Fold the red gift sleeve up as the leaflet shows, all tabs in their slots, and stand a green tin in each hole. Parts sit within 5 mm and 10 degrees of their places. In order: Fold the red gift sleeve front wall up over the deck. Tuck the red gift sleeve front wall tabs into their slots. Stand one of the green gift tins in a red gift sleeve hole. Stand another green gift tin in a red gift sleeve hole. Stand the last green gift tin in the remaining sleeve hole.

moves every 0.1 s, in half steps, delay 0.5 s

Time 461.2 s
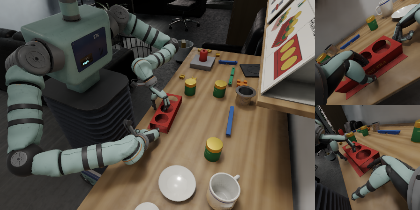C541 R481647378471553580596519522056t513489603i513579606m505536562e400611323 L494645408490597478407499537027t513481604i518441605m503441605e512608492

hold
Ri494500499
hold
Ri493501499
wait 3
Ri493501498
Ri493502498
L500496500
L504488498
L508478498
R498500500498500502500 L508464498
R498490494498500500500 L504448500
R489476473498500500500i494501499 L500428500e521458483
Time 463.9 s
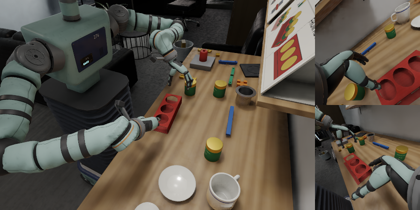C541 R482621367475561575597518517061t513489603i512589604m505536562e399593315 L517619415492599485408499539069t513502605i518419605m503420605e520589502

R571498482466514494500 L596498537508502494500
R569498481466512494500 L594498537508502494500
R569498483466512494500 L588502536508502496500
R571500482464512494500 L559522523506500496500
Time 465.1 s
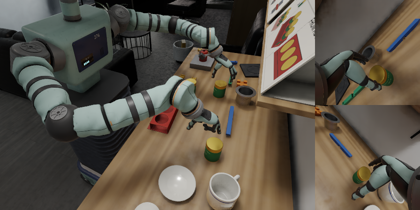C541 R534620351498599513598505479061t513489603i513589604m505536562e439579328 L570625435499600500409499543072t513503605i518418605m503419605e517587513

hold
R498498500
hold
hold
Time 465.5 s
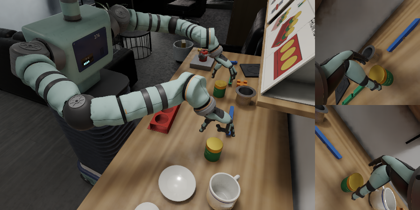C541 R542620349500600500597500474061t513489603i513589604m505536562e447578335 L570625435500600500409500542072t513503605i518418605m503419605e517587513

Rm500500501
Ri501500500m499501510
Ri503500500m499508527
Ri504500500m498532539
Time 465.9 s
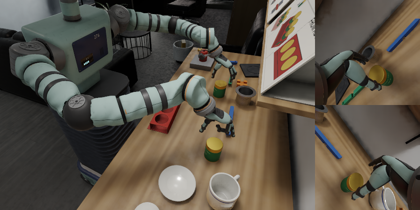C541 R542621349500600500597500474061t513489603i513589604m505536562e447578335 L570625435500600500409500542072t513503605i518418605m503419605e517587513

Ri504501500m499550532
Rm499539517
Rm500524503
Rm500512500
hold
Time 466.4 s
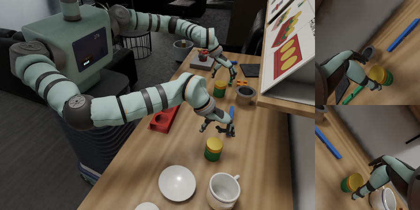C541 R542621349500600500597499474061t513489603i514589604m504537573e447578335 L570625435500600500409500542072t513503605i518418605m503419605e517587513

hold
hold
hold
hold
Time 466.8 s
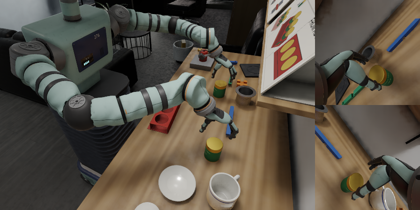C541 R542621349500600500597500474081t513489603i518590604m503582605e447578335 L570625435500600500409500542072t513503605i518418605m503419605e517587513

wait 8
R496500500t500502501i500498501m500499500
R496516498t500508502i500492502m500495500
R496534498 L496500500
R494542498t500505501m500496500 L492516500
R494542498t500503500i500496500m500495500 L488532501t500498500i500503500m500503500
R496542498t500502500 L490540500500502498500i500502500m500501500
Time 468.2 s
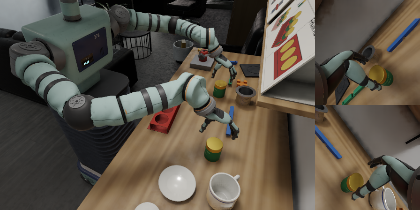C541 R542621349500600500597500474081t513489603i518590604m503590605e447578335 L570625435500600500409500542072t513503605i518418605m503419605e517587513

R496536498500500500500i500497500m500495500 L494538500t500491501i500506501m500504500
R496520500 L496522500t500499500i500501500m500501500
Rt500501499 Lt500493500i500505500m500504500
R496496500t500498500i500501500 Lt500502499i500499499m500499500
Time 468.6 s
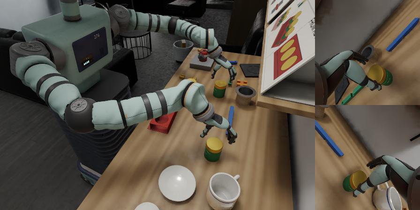C541 R542627349500600500597500474076t512496605i518582606m504585605e447582335 L570627436500600500409500542072t513503605i518418605m503419605e517588513

Rt500504501i500497500m500498500 Lt500498500i500501500m500502500
Rt500501500i500500499 Lt500491500i500506500m500506500
Ri500497500m500495500 Lt501482499i499512500m500509499
Rt500500499i500497500m500495500 Lt501480498i499513499m500509499
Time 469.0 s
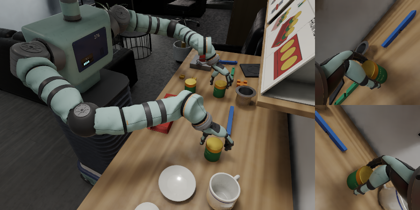C541 R542635348500600500597500474069t513498605i518579606m504580605e446586336 L569635436500600500410500543063t513498605i518423606m503422605e516592514

Rt500502499i500495500m500495500 Lt501481497i500514499m500510499
Rm500495500 Lt501481497i500514499m500511499
Rt500504500i500496500m500495500 Li500514499
Rt500505500i500495500m500495500 Lt500480497
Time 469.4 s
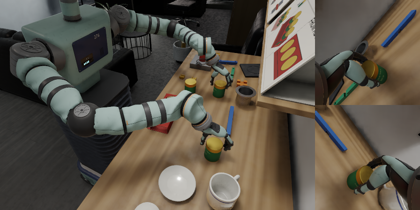C541 R541635348500600500597500474065t513500605i518577605m504578605e446586336 L568635436500600500410500543054t513493605i518427606m503426605e516592514

Rt500506500i500495500m500495500 Lm501509499
Ri500495500m500498500
Rt500501500i500499500m500499500
Rt500509500i500495500m500497499
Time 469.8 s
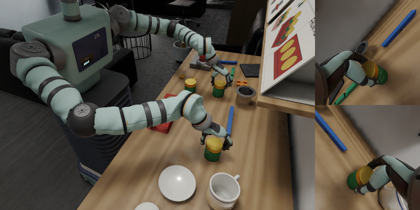C541 R541635348500600500597500474059t513501604i518573605m504573605e446586336 L569635436500600500410500543049t513490605i518429605m503428605e516592514

Rt501517499i500490499m500494499
Rt501523498i500487498m500492498
R496490500 L498490500
R496460500t501523497i499486498m500491498 L498460500
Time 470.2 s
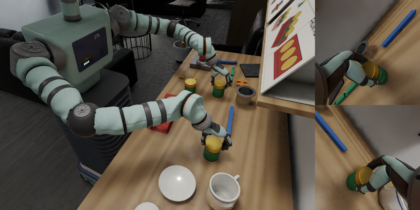C541 R541635348500600500597500474052t513505604i518568605m504569606e446586336 L569635436500600500410500543049t513491605i518430606m503429605e516592514

R496426500 L496426500
R492406502 L490406502
R487400511500498500500t501522497 L484400507500502500500
R465414528500494502500 L463414518500508500500
R444436547500488502500e479466473 L439434531500514500500
R431462559500486500500e471478471 L420462544502518502500
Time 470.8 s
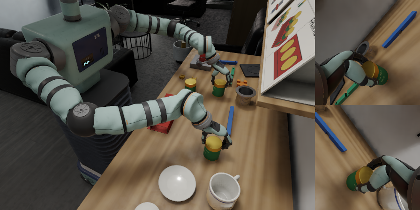C541 R541632348500600500597500475049t513506605i518567605m503568605e446584335 L569632436500600500410500543049t513491605i518430606m503429605e516590514

R423484568500486500500e471492475 L410482548502518502500
R419494568502484502500 L408492551500520502500
R419500568502484502500 L408498551500520502500
R421500568500486502500 L408498549500520502500
